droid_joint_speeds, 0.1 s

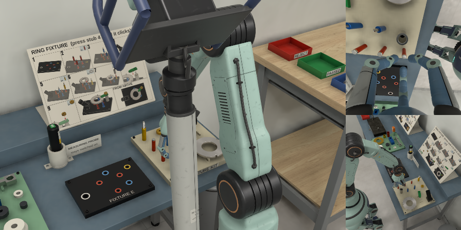R joints 4 10 128 1 35 -161, 351 -29 84, 0 0 -100, -91 41 0, 25, tips 0 -21 147, 18 10 146, -18 10 146. Torso joints 276. Base. Camera -555 562 978, 69 -45 -57, -53 -85 2

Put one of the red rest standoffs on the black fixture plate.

[0.01, 0.24, 0.06, 0.02, -0.29, -0.03, 0.82, 0.000, 0.000, 0.000, 0.000, 0.000, 0.000, 0.000, 0.000, 0.000, 0.000, 0.000, 0.000, 0.00]
